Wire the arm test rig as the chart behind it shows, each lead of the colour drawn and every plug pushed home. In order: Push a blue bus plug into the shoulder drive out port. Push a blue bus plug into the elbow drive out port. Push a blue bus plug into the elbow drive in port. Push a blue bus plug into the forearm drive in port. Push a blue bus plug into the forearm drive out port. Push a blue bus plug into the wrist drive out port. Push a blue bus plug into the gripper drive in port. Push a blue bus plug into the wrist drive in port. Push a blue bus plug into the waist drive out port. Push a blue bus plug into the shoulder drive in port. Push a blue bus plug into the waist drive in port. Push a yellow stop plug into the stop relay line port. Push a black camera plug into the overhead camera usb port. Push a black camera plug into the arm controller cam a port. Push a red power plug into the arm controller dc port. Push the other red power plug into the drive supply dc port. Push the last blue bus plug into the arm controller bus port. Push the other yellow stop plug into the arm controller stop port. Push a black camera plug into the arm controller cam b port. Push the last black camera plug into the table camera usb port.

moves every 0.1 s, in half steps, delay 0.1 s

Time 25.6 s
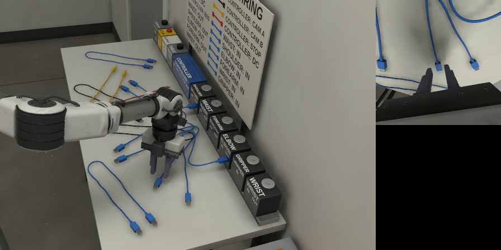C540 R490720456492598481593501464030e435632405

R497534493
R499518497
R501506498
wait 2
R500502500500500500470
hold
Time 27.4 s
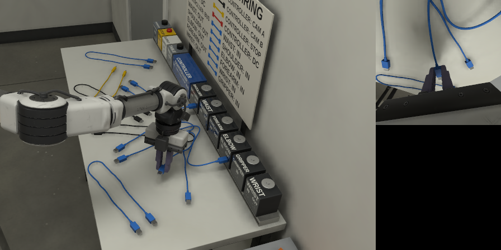C540 R495710459494598482596501471015e437627409

R535490524511428502500
R531498522509426501500e506510506
R528502520509424501500e503512502
R528502520508424498500e505512503
R528502520507426497500e505514503
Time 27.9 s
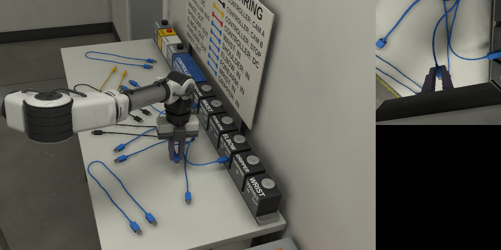C540 R503708465501599489594503533015e438631410

R530500521505426496500e506510506
R530502521503424495500e506512506
R528502520503424495500e503514502
R528502520501426494500e503516502
R530500521501426491500e506510506
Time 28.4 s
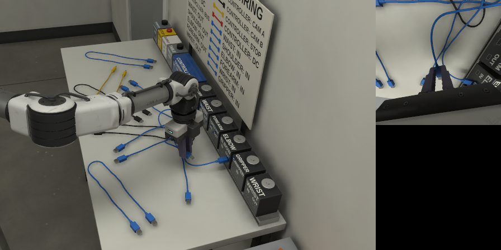C540 R510708470509600497555498583015e440634411

R530500521499426490500
R527500521497426489500
R528502520496426488500
R532506520496430488500e510512514
R540518523495438490500
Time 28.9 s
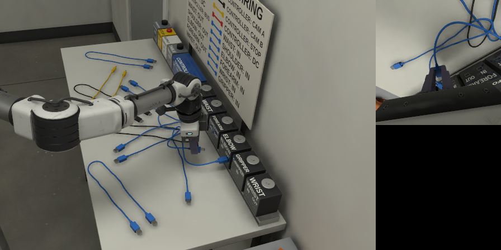C540 R518708475518598504495497600015e441637413

R541528521495454492500
R537532516498476496500
R527524510499492497500
R513514506
hold
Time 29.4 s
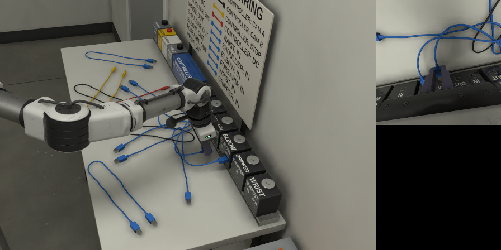C540 R526715479521598507468500595015e444642418

hold
hold
hold
hold
R510498495
R521496492
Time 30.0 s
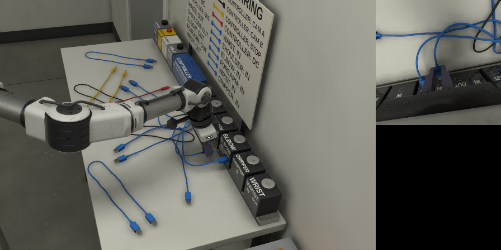C540 R526715479521597507468500595015e444642418

R525498494
R520500503
R518500504
R519500507
R522498506
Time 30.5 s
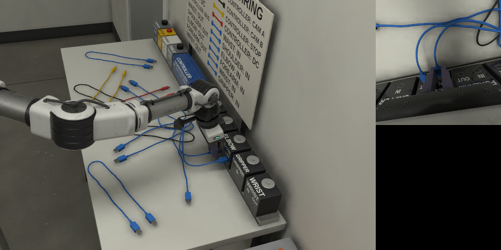C540 R531714479520598507468500595015e446644422

R522498506
R520500505
Re505496508
hold
hold
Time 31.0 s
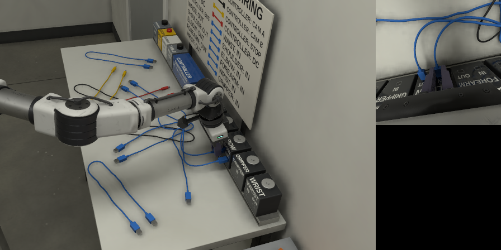C540 R533714479519598506468500595015e447644426

hold
R504500500
R499500497
R498498496
hold
R498498499500500500500
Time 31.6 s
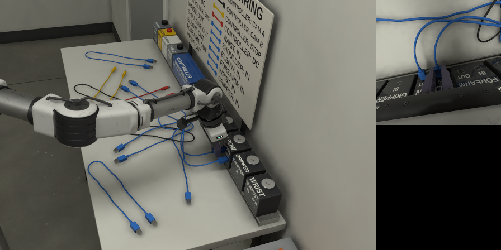C540 R533714479521597507468500595015e447644424

hold
hold
R498498499500500500515
hold
hold
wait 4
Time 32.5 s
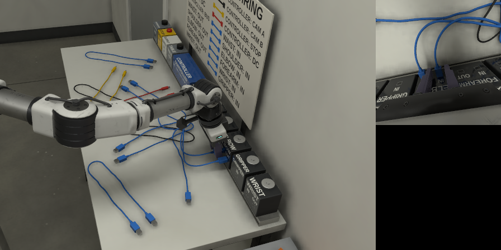C540 R533714479521597507468500595030e447644424

hold
R495482497
R485466493500502500500
R464458482501510503500e481466462
R445464471501522506500e472464447
R450478460502542508500e473472453
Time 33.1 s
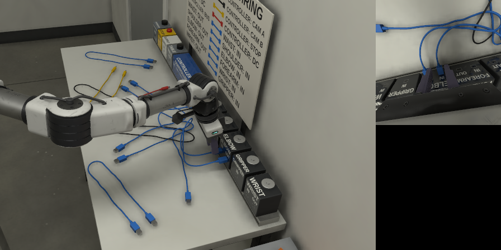C540 R527707476520598506474499597030e443638417

R466490456504558509500e483480471
R478500456503570511500e489488484
R482500456501572510500e494486491
R482500456500572507500e494486491
R483500454499572506500e492488490
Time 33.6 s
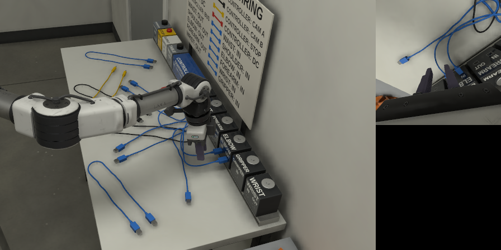C540 R520706465514599498530498595030e440634412

R482500456500572504500e491490488
R482500456498572503500e491492488
R482500456496572502500e492488490
R482500456494572501500e491484492
R482498456496574500500
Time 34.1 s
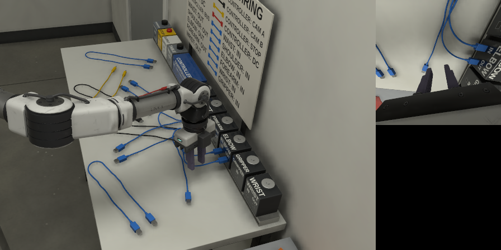C540 R516706455508599490577501564030e439632410

R481500458495572497500
R483506459493568496500
R484516462493562496500e498494496
R489528472494544499500e498506496
R493534484497524498500e501512498
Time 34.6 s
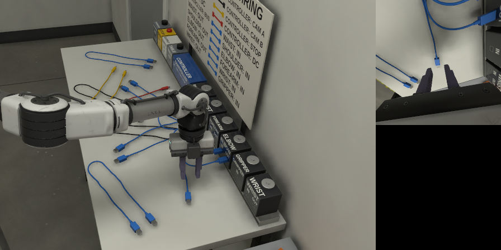C540 R512708444502598481600500509030e437630407

R498526496500510500500
hold
hold
hold
hold
R500514500
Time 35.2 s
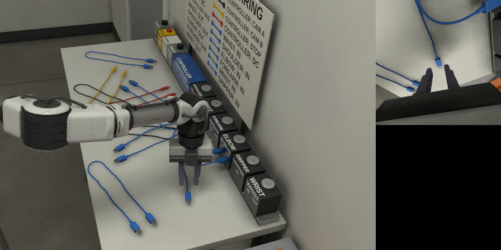C540 R511712444501598481600500504030e437632407

R501530498
R500548496498498499500
R501554494
R501548494e505524503
R501536494e506512506
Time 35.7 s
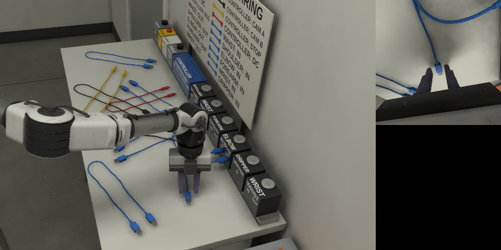C540 R512722443501598480600500505030e438638408

R500518496500500500500e502506501
hold
hold
hold
R500502500500500500470
hold
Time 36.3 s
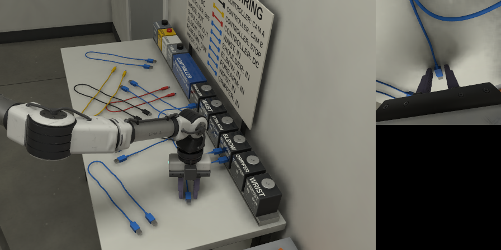C540 R512724442501598480600500505030e438639408

hold
hold
hold
hold
R502500501
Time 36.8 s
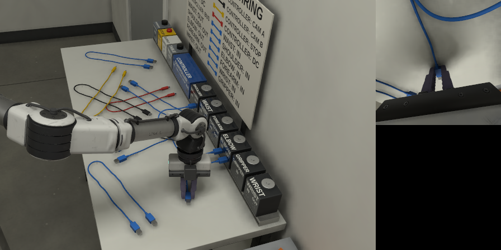C540 R511724442501598480600500505015e438639408

R501482506
R500460512
R499430528500498500500
R499418547502490501500e506456518
R501432567502468504500e509462524
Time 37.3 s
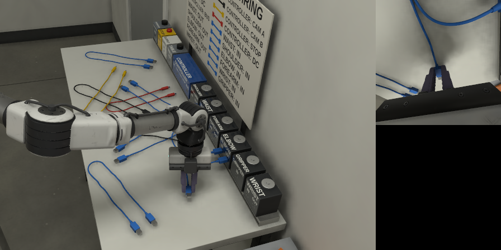C540 R512715446502598480600500506015e438633409

R500460575506442506500e511482523
R502486577507428504500e509502515
R501498574508424503500e509508512
R501502574506422501500e509506515
R502502572506422501500e509510515
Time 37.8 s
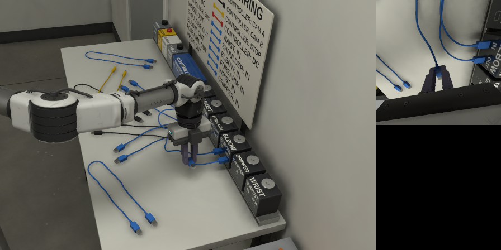C540 R512708464507599487583501556015e441631414

R502502572506422499500e511512516
R502502572504422498500e509512515
R502502572501422494500e510508518
R502502572500422493500e512512522
R502502572499422490500e512512522
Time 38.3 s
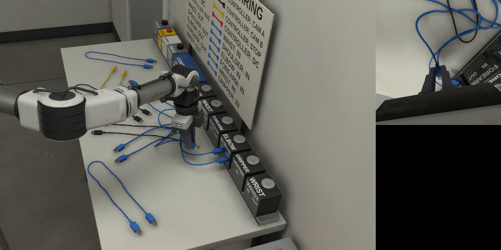C540 R513708482515599498529498596015e444634418

R503502570499424490500e513508525
R512512568497430489500
R521522560496440491500
R526532545499462494500
R529532525499484497500
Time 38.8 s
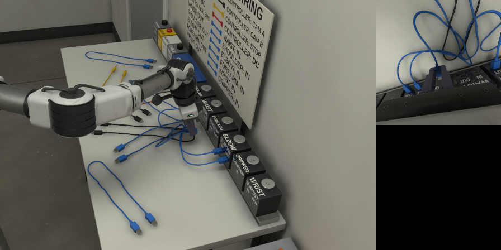C540 R516711499521598507471500596015e447639426

R519520507
R508508503
hold
hold
hold
R512498496
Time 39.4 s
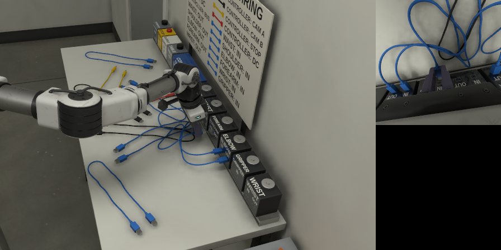C540 R519715501521597507468500595015e448641428

R522498490
R525500494
R521500501
R517500506
R520498505500500500500e506496520
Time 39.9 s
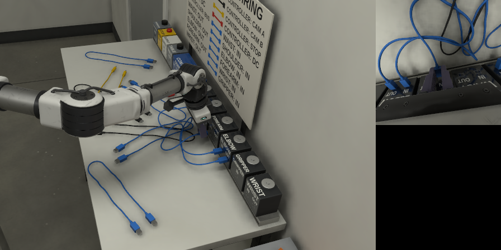C540 R523714500521598507468500595015e449642431

R525500506
R525500506
R521502504
R515502502
hold
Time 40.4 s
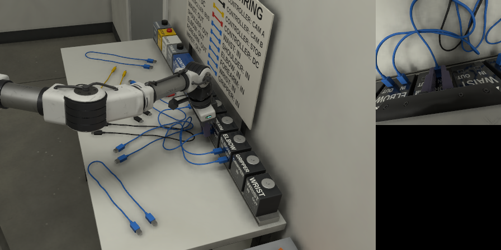C540 R526714501519598507467500595015e450642435

hold
R506500499
R499500497
hold
R499498497
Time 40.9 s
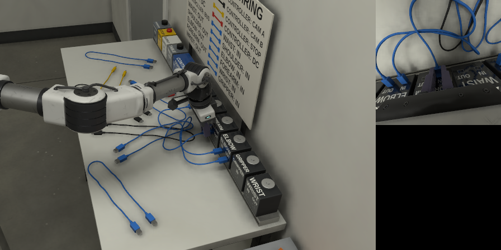C540 R526715501521598507467500595015e450642433

R499498497
hold
hold
R499498497500500500515
hold
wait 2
